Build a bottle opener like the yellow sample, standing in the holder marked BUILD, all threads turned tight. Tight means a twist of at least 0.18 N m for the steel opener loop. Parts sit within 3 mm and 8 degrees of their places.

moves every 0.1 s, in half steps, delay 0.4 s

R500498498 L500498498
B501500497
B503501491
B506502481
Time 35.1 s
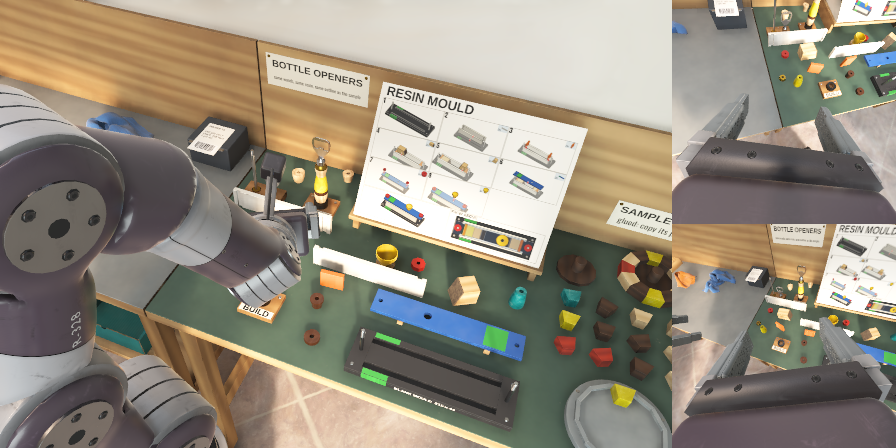C547 R480635382495555583599495509094e457548301 L396678413550568554573500432094e366573362

B509504470
B513505460
B516505452
B518506444
B520507437
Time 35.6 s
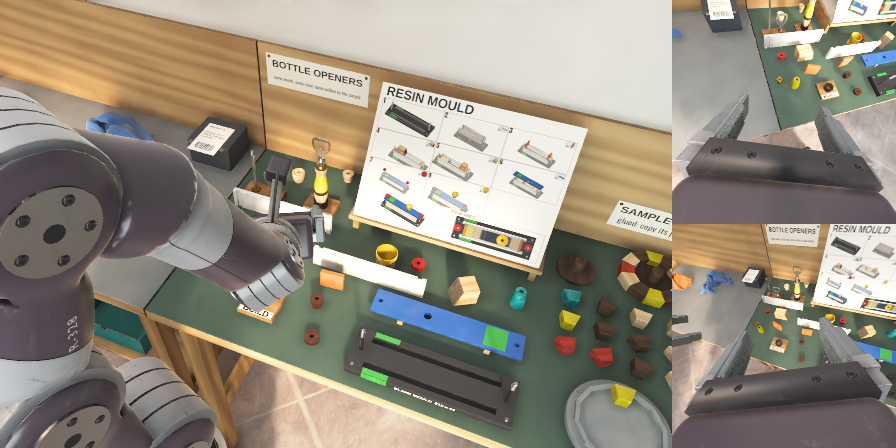C547 R484635380499555584600495504094e457548301 L402677416553568552570500428094e369573366

B523507431
B525507425
B526508421
B527508417
B527508416
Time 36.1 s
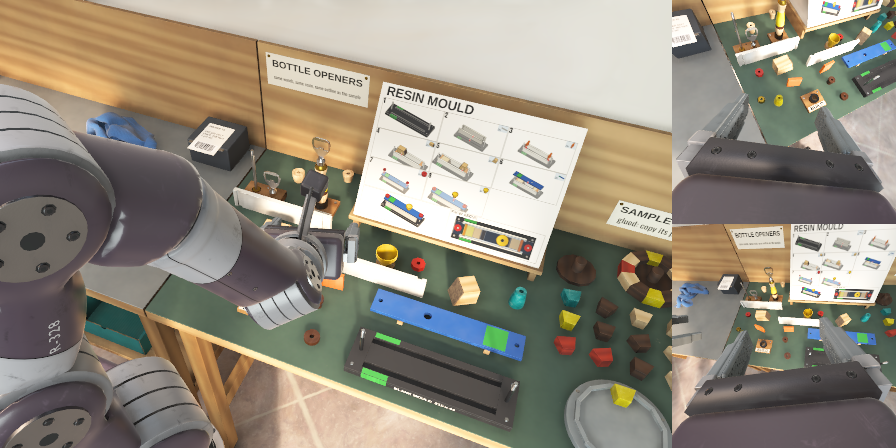C547 R497635374514555582599495486094e457548301 L423678424561568541555500417094e380573379

B528508415
B527509416
B526508418
B525508421
B525507426
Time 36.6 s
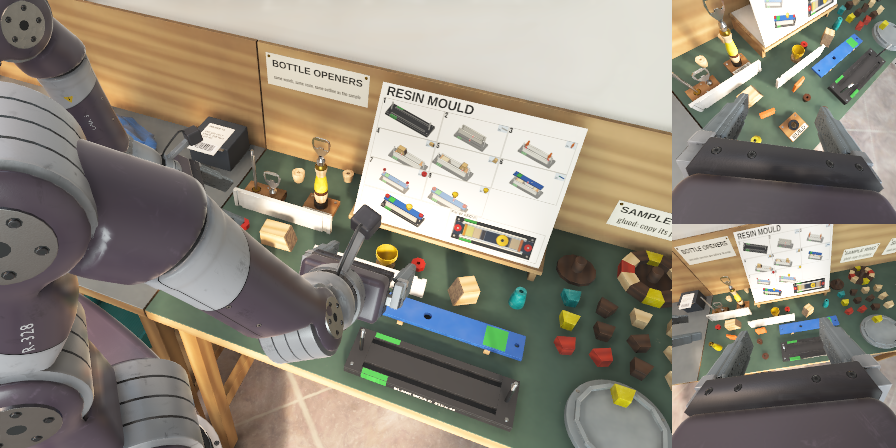C547 R518635357540555573589495455094e456548301 L463678428571568519526500403094e410573401

B523507431
B520506437
B518506444
B515505453
B512505461
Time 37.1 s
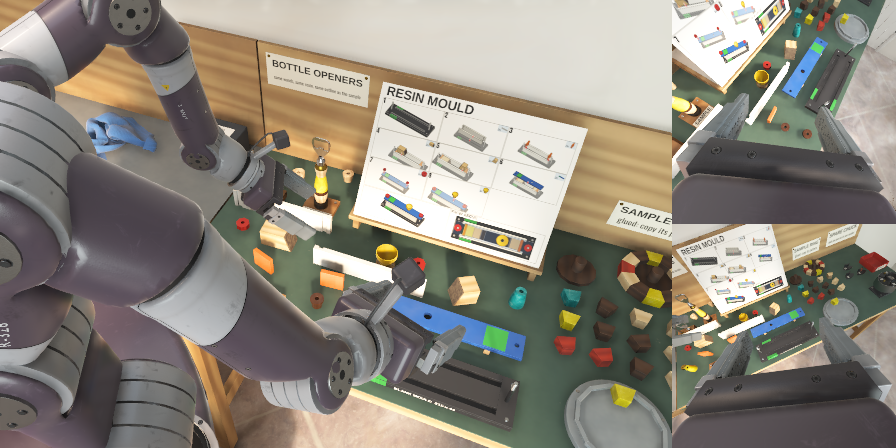C547 R529635340557555561575495434094e455548301 L494678423574568501501500400094e434573408

B509503471
B506502481
B503501491
hold
hold
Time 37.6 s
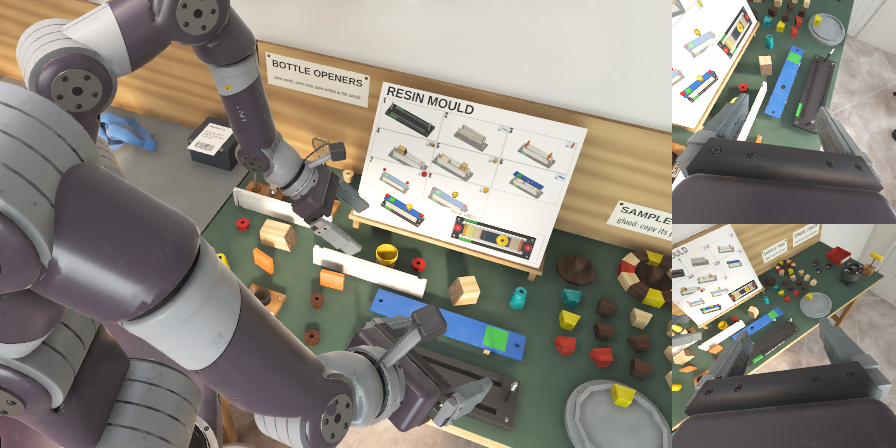C547 R534635326567555550562495422094e454548301 L515678414572568488483500402094e454573411

hold
hold
hold
R500502500 L500502500
R498512500e500514500 L498512500e500514500
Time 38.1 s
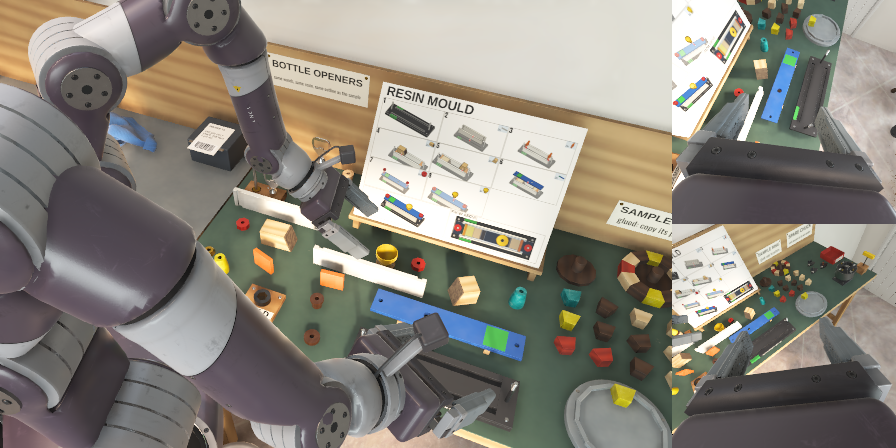C547 R535635324568555548560495420094e454548301 L517678412572568486480500402094e458573411

R498528498e498530500 L498528498e500530500
R498544498e502544500 L498544498e502544500
R498552500e510548498 L500552500e505552503
R498554500e510548498 L500552500e505552503
R500548500e504546499 L500548500e500548500
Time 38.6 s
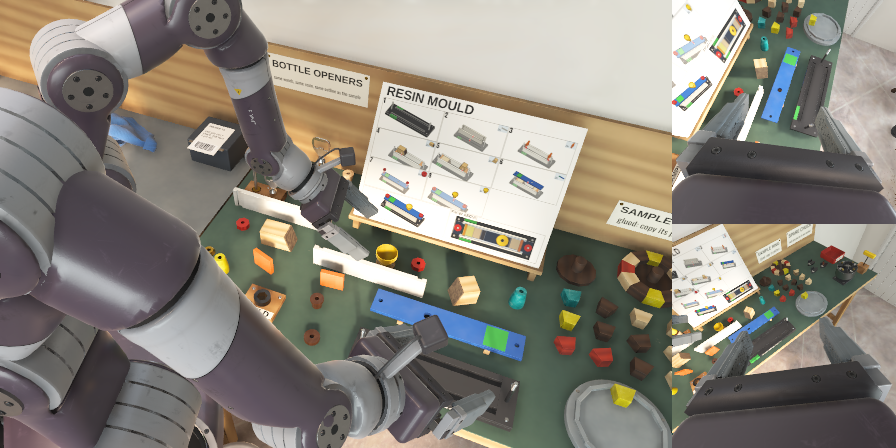C547 R535637324568555548560495420094e455549301 L517680412572568486480500402094e458574411

R500542498e498546500 L498542500e498544498
R498538498e492544501 L498536498e495540497
R496526501e484538503 L498524498e493530495
R498510500 L498510500
hold
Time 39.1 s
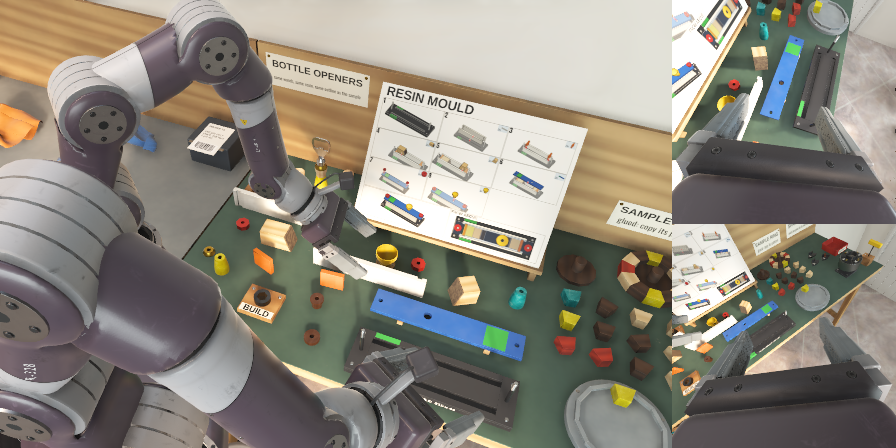C547 R535651324568555548560495420094e456561301 L518693412572568486480500402094e459587411

hold
hold
hold
L474490523501496504492
L447480551501492508484
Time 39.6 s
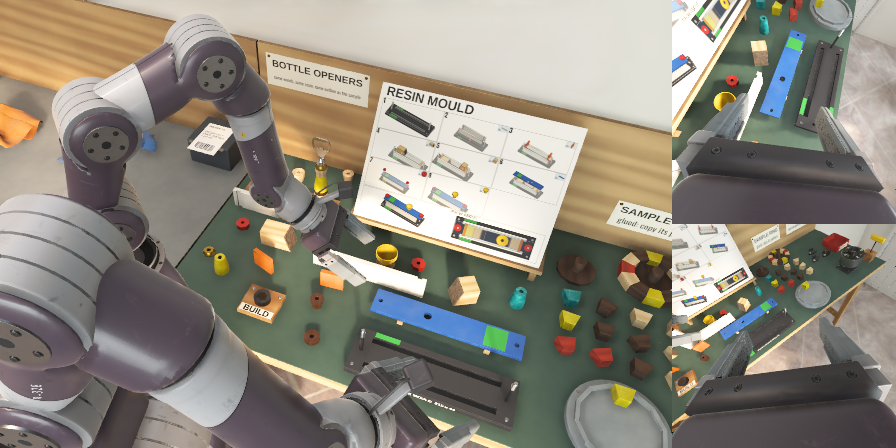C547 R535655324568555548560495420094e454568301 L517697412572568486480500402094e458592411

L432480572502488512500
L432486582503486516491
L433492588502484520500
L434494590502482520491
L436494590502482520500
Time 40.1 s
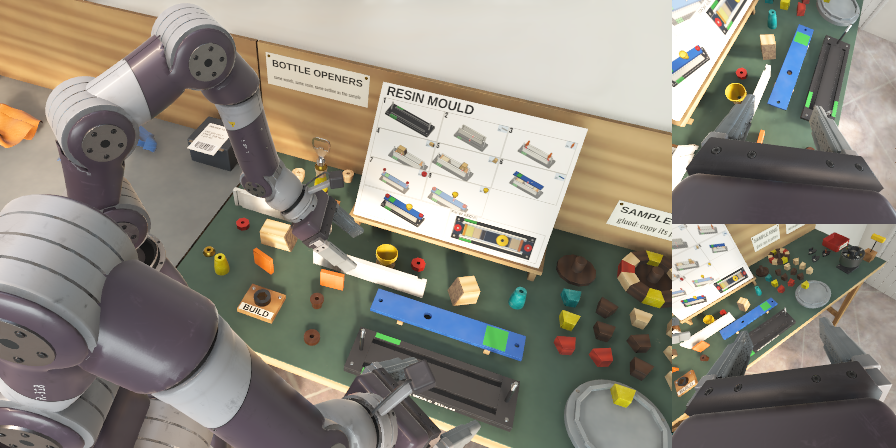C547 R535655324568555548560496420094e454568301 L511695419570570489484500401078e454590413

L434496590500482520491
L434496592500482520500
L434498590500482520491
L434498592500482522500
L436498592500482520492
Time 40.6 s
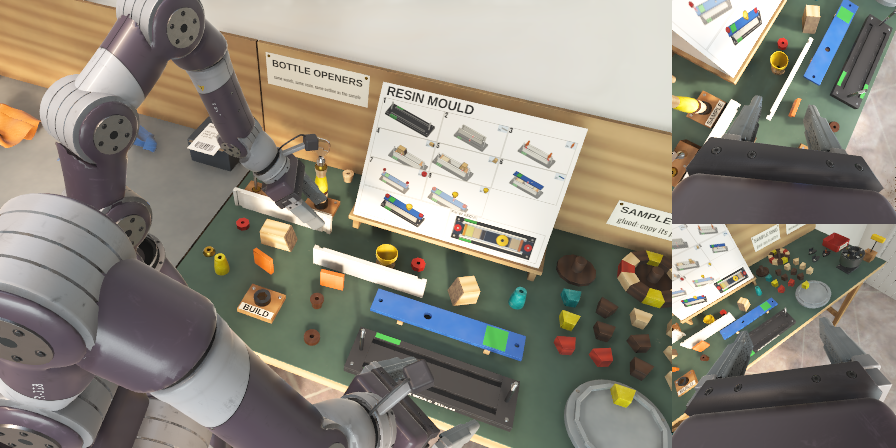C547 R535655324568555548560495420094e455568301 L494693441559581499498500400051e443583420

L436500592500482520500
L434500590498482521500
L434502590498482521500
L434502592498482521500
L436506592496482521500
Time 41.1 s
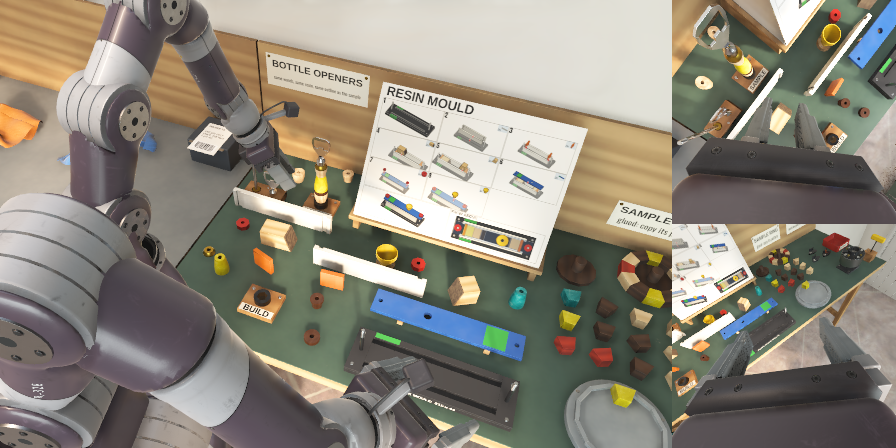C547 R535655324568555548560495420094e454568301 L477693465544590505513499401034e437581429

L437508589495482519500
L444516582497482519500
L452522570497484517500
L471516542
hold
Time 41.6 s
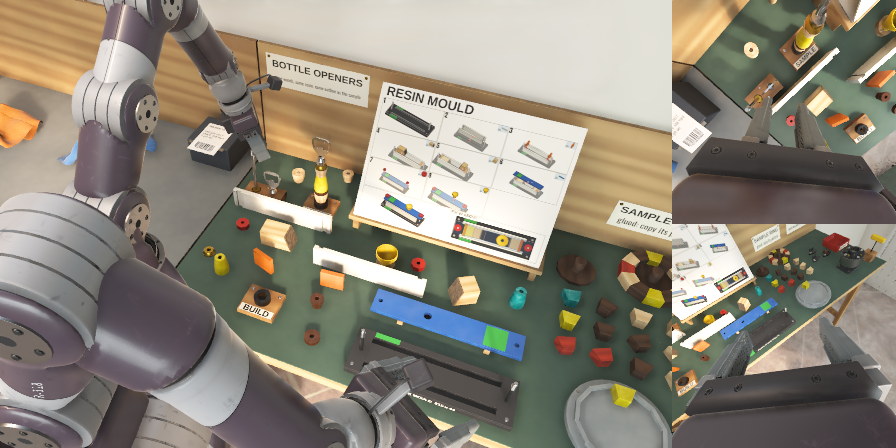C547 R535655324568555548560495420094e454568301 L460694488527596507528499404034e433585439

hold
hold
hold
hold
hold
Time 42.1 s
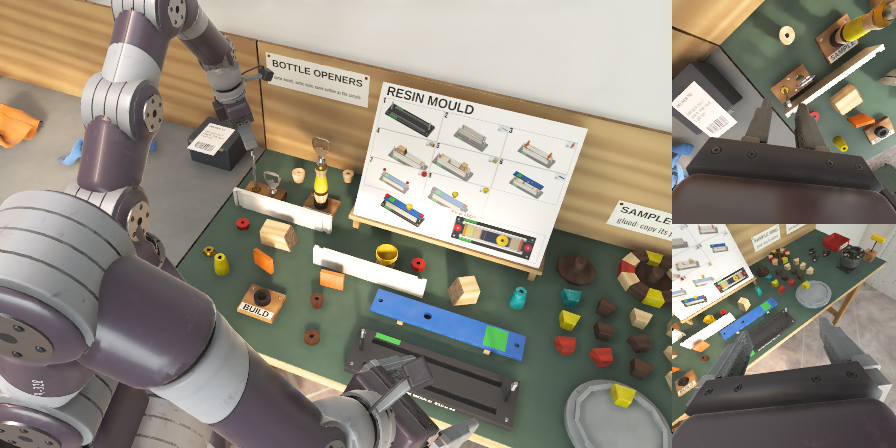C547 R535655324568555548560495420094e454568301 L452697500518598507536499407034e431593447

L500496498
hold
hold
hold
L500520488
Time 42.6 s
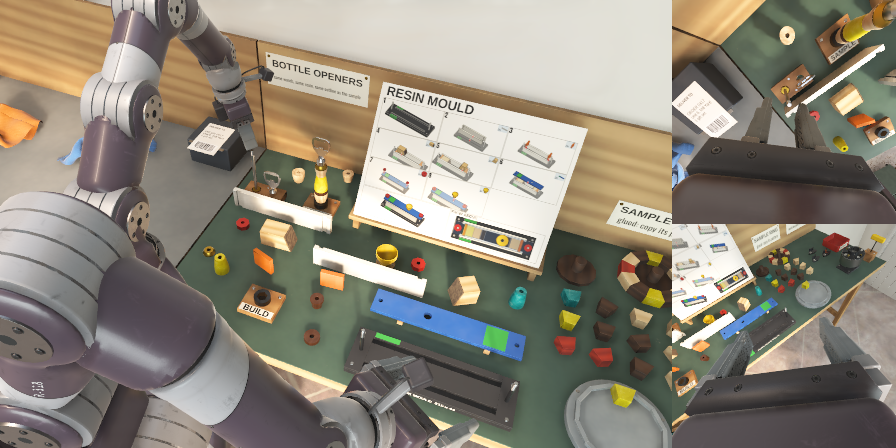C547 R535655324568555548560495420094e454568301 L452697500518598507537500407034e431593447

L501540482
L503550485
L507544495
L506526497
hold
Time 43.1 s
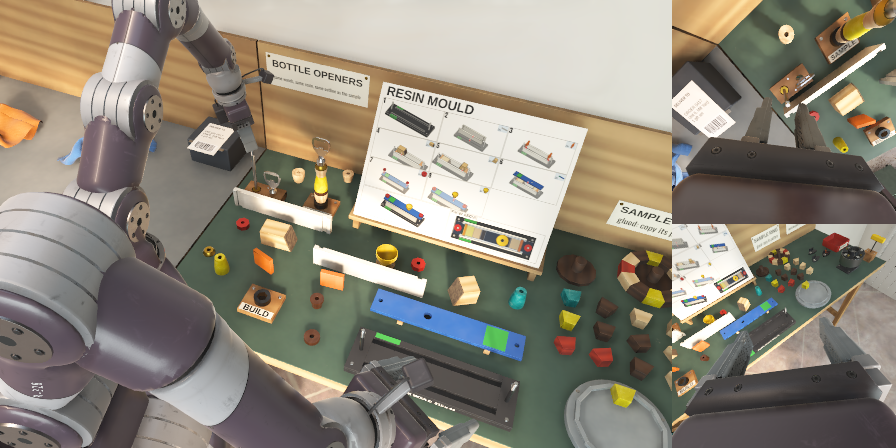C547 R535655324568555548560495420094e454568301 L453700499518598507537500407034e431593447

L499498496
hold
L500498498
hold
L500498498500500502466
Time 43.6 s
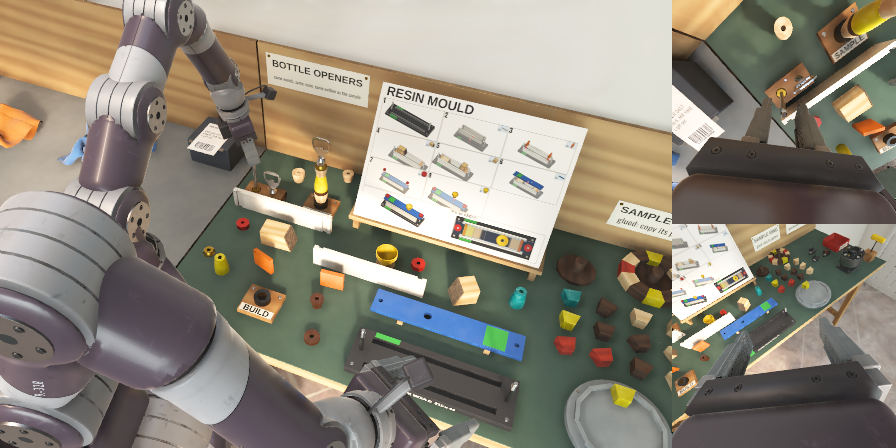C547 R535655324568555548560495420094e454568301 L454708498518598507537500407034e433598451

L500498498
L500498498500500500500
hold
L499480496
L500448492
L503424475500502500500
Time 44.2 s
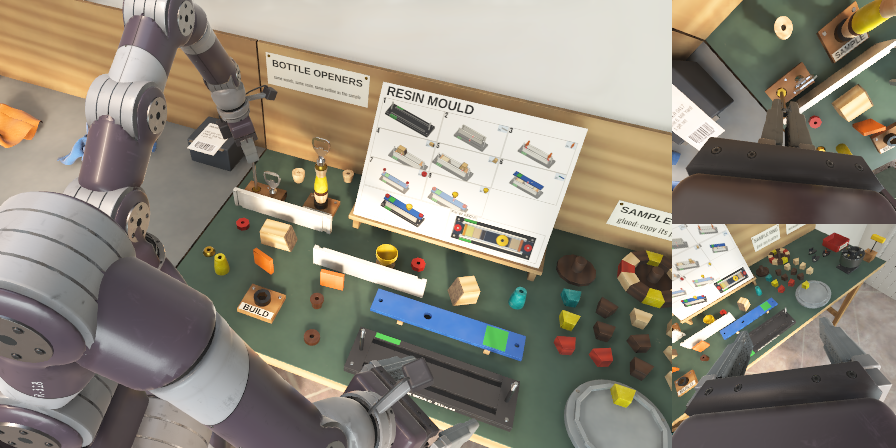C547 R535655324568555548560495420094e454568301 L454708498517598507537500407007e433598451

L506420444500506500500
L509432417500510500500
L510448402500510500500
L511464394498510500500
L512476390498510500500
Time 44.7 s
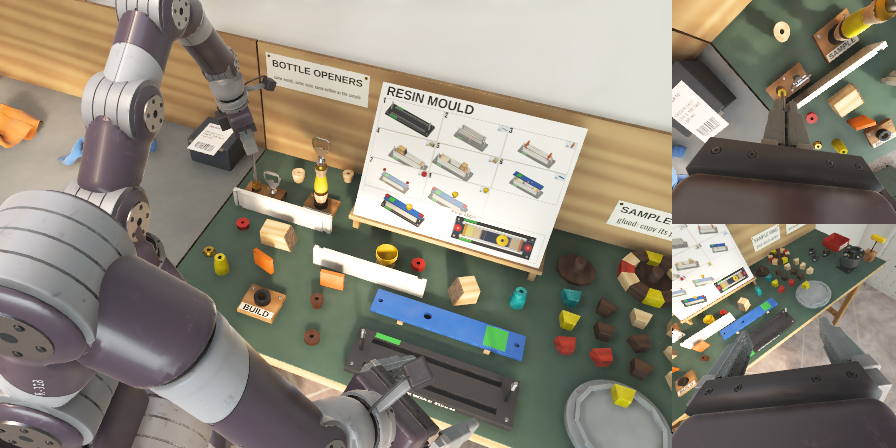C547 R535655324568555548560495420094e454568301 L454699496518598507536500407007e432592446

L513486388498512500500
L513496386498512498500
L511502386498510498500
L511508388498510500500
L511516388498510500500
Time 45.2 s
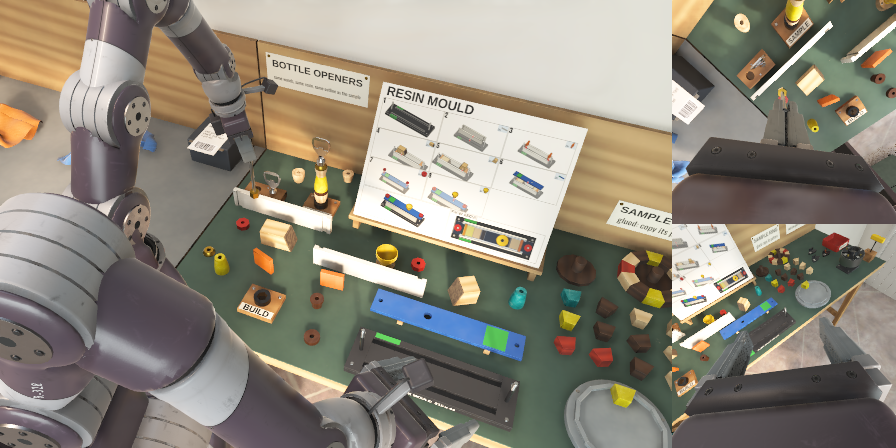C547 R535655324568555548560495420094e454568301 L457687472518598507528501404007e432577427

L513522388498512500500
L512526390498512498500
L510530392498510498500
L507534399498510500500
L507538409498510500500
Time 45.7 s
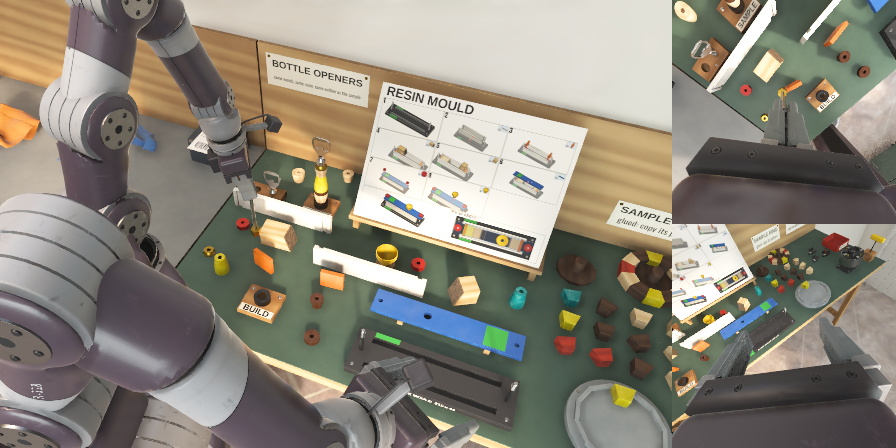C547 R535655324568555548560495420094e454568301 L460689443518598505519501402007e433571413

L506530434
L502516467498504498500
hold
hold
hold
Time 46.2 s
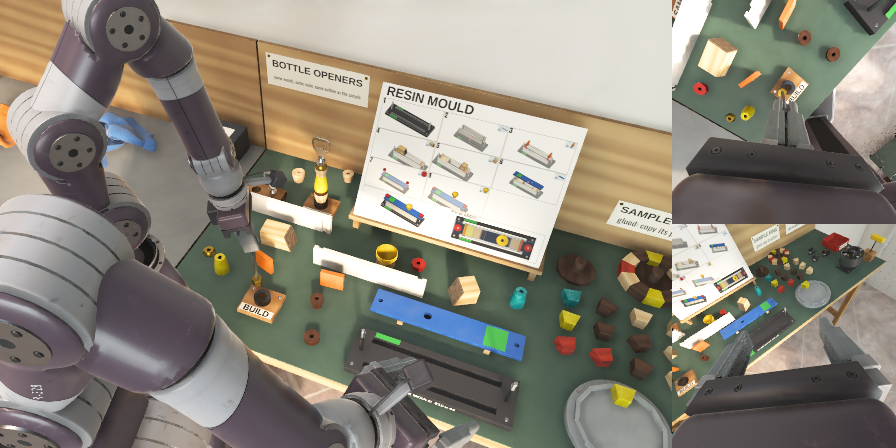C547 R535655324568555548560495420094e454568301 L464698415518598503509501400007e435577400

hold
L503502506504500501500
L504508511506500501500
L505510515506500501500
L505510513506500501500
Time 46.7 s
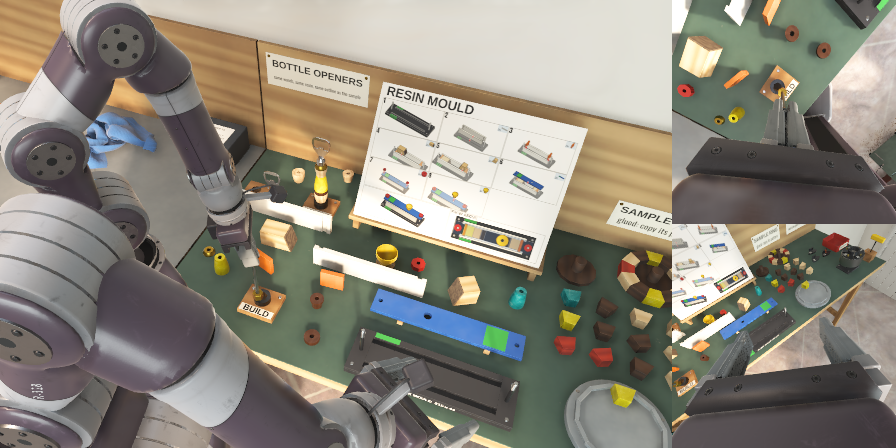C547 R535655324568555548560495420094e454568301 L464699413519598501508500400007e434577399

L502510510
L500510502
L500510500
L500510500
hold
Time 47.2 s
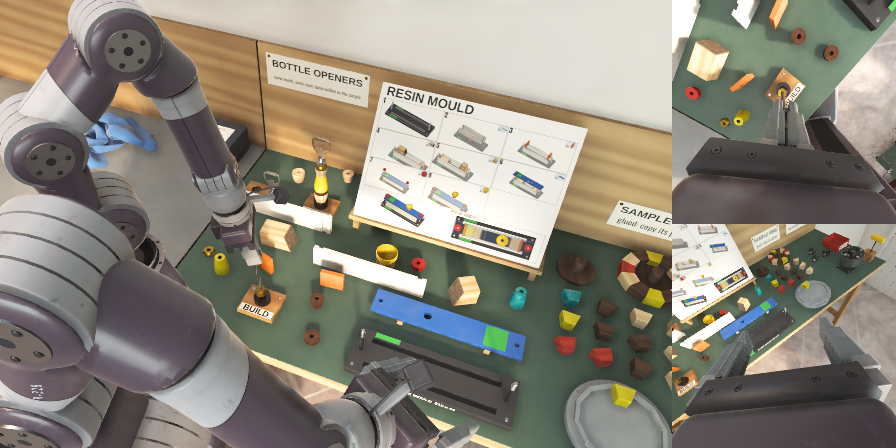C547 R535655324568555548560495420094e454568301 L465702416518598506508504400007e436579400

hold
L498510500
hold
hold
L498496498
